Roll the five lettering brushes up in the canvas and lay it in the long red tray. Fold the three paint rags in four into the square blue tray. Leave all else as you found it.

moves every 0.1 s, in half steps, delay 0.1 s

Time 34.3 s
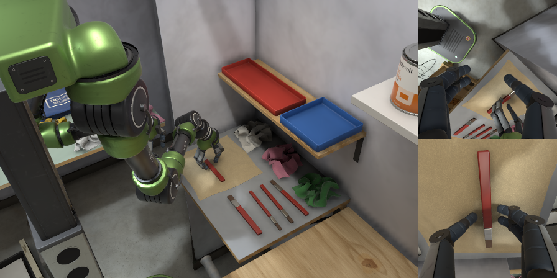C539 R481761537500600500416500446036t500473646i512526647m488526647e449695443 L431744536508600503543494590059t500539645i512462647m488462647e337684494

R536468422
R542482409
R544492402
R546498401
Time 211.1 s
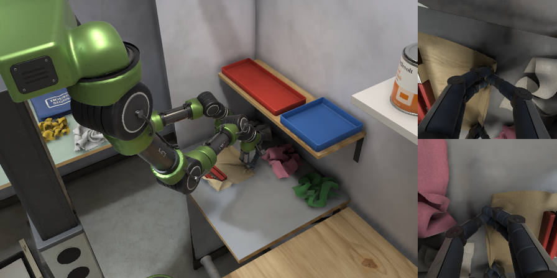C539 R520764533500600500417500444000t500496645i512500646m488504648e463690450 L496764568500600500581500559000t500507645i512498646m488496647e405697518

Rt500499497i500505499m500501497 Lt500498497i500496499m500498498
Rt500484500i500518501m500515499 Lt500513500i500483500m500485499
Rt500480501i500519501m500518500 Lt500517501i500480501m500482500
R499500496t500482502i500517502m500517501 Lt500516502i500483501m500483501
Rt500492500m500508500 Lt500507501i500492501m500491501
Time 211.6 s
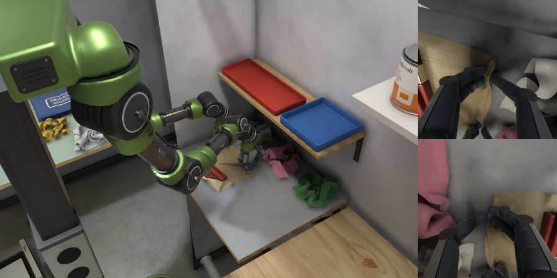C539 R520765533500600499417500444024t500478645i512518647m488520647e463690450 L496764568500600500581500559025t500522645i512480646m488480646e405697518

Rt500498500i500505500 Lm500497500
hold
hold
hold
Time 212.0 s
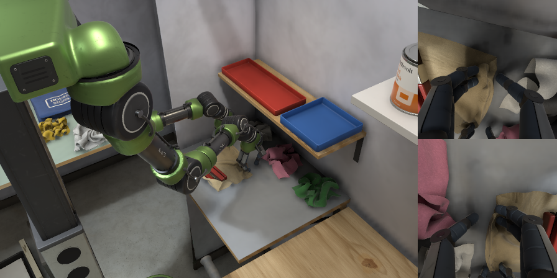C539 R520765533500600499417500444029t500476645i512522647m488523646e463690450 L496764568500600500581500559030t500524646i512477647m488477646e405697518

hold
R497484499 L499484496
R496470499 L496466495
R488452496 L488448489
R478444491 L474440481
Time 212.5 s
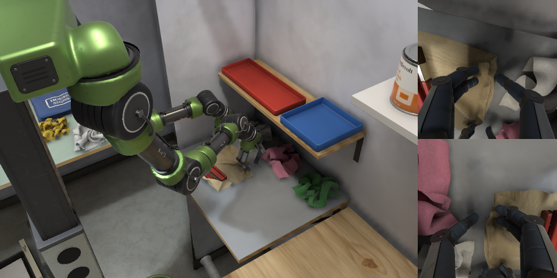C539 R520761533500600500417500444029t500476645i512523647m488523646e463690449 L496761568500600500581500559030t500524646i512477647m488477646e404697518

R464444483 L458442472
R453450476 L445452464
R445458470 L435462459
R442466467 L430468459
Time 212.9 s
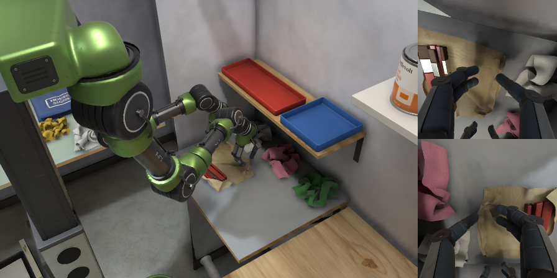C539 R513753530500600500417500444030t500476645i512523647m488523646e458693444 L488752563500600501581500559030t500524646i512477647m488477646e396699513

R439474466 L428476457
R437482465500498500500 L428484457
R435490466 L427494456500498500500
R434498464500496500500 L427502456
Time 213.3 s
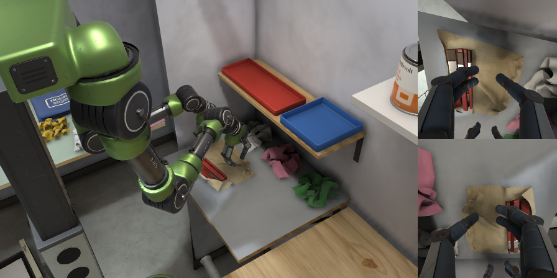C539 R504750525500600500417500444030t500476645i512523647m488523646e453696436 L477749557500600501581500559030t500524646i512477647m488477646e385700508

R434506464500494500500 L427508456500496500500
R434512464500494500500 L427512456
R438514467500494500500 L430514459
R443514469500494500500 L436514461498498501500
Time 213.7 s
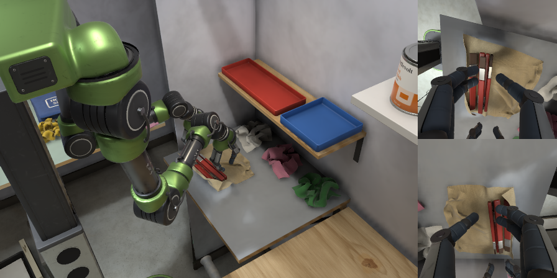C539 R493751520501600500419500441030t500476645i512523647m488523646e448698428 L465751550500600501580500560030t500524646i512477647m488477646e373698502

R453512474501494502500 L446512468
R461510480 L457510473499498498500
R476506487 L473506482500498500500
hold
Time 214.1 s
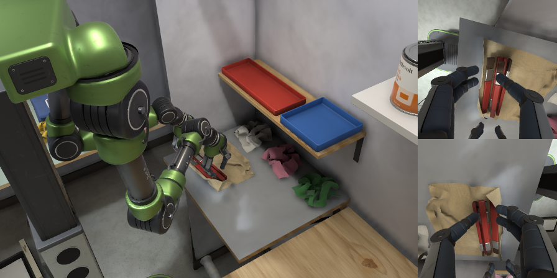C539 R487753516500600500421500439030t500476645i512523647m488523646e446699423 L458753545501600500579500561030t500524646i512477647m488477646e365697499

hold
L497500499500500500500
hold
hold
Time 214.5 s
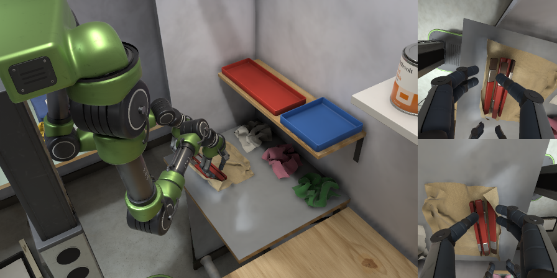C539 R486753516500600500421500439030t500476645i512523647m488523646e446699423 L457753545500600500579500561030t500524646i512477647m488477646e364696498

hold
R493502498502500495500t500502500i500499500m500499500 L499502496502500495500t500498499i500502499m500501500
R489508498506498492500t500508497i500494498m500494498 L499508496505500490500t500491497i500507498m500506499
R480514498508500487500t500502500i500498500m500498500 L498516494509500484500t500497499i500502499m500501500
R478518497509500484500t500508497i500493498m500493498 L496522495510500482500t500492497i500507498m500506498
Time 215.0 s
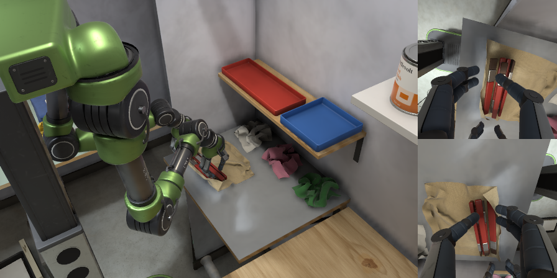C539 R485754516502600502421503439022t500480644i512520646m488520646e445699421 L457754545503600501579497561022t500519644i512481646m488480646e362696497

R475520500510500482500t500499501i500500501m500500501 L496526495512500481500t500502502i500500501m500501501
R474522498510500482500t500505499i500496499m500496499 L496526495510500482500t500496499i500503499m500504499
R477524500509498484500t500496502i500502501m500502501 L499526496510500486500t500504502i500498501m500499501
R480526498508498487500 L499526496i500498501
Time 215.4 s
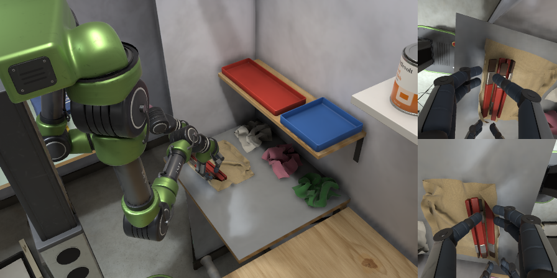C539 R482757516512599507422514439017t500483644i512517646m488517645e443699417 L457758544513599507578485561017t500517644i512483645m488483646e357694496

R489528498 L499524496504500494500
R492526496t500499501 L499522498
R497522499 L499518498
R497518499 L499514498
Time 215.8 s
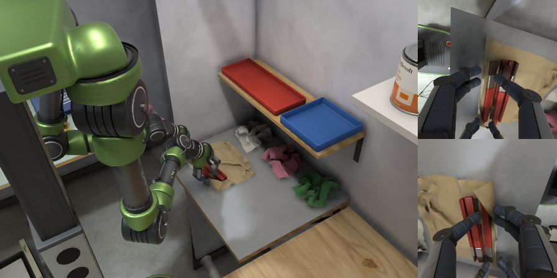C539 R480761516516598510423519439022t500479646i512519646m488519646e443700415 L457762544516598510577481560022t500520645i512481646m488481646e356694496

R497510499 L499510498
L499504498
hold
hold
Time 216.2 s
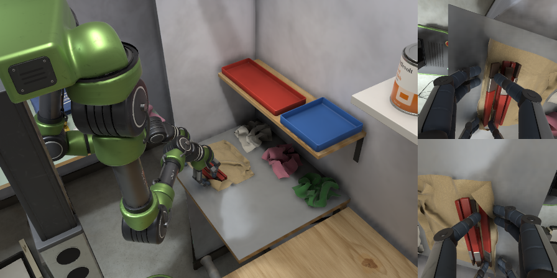C539 R480763516516598510423519439022t500480646i512519646m488519646e443700416 L457764544517598510577481560022t500520645i512481646m488481646e356694496

hold
Rt500506499i500496500m500496500 Lt500495500i500504500m500504500
hold
Ri500496500m500496500 Lt500495500i500505500m500504500
Rt500504500i500496500m500496500 Lt500495500i500505500m500504500
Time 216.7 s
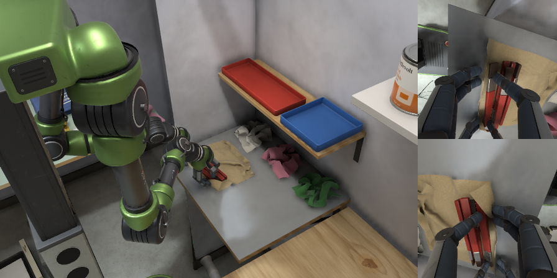C539 R480763516516598510423519439014t500485645i512516646m488516646e443700416 L457764544517598510577481560015t500516645i512484646m488484646e356694496

Rt500504500i500496500m500496500 Lt500501500i500505500m500504500
Rt500504500i500496500m500496500 Lt500501500i500505500m500504500
Rt500504500i500496500m500496500 Lt500502500i500505500m500504500
Rt500504500i500496500m500496500 Li500505500m500504500
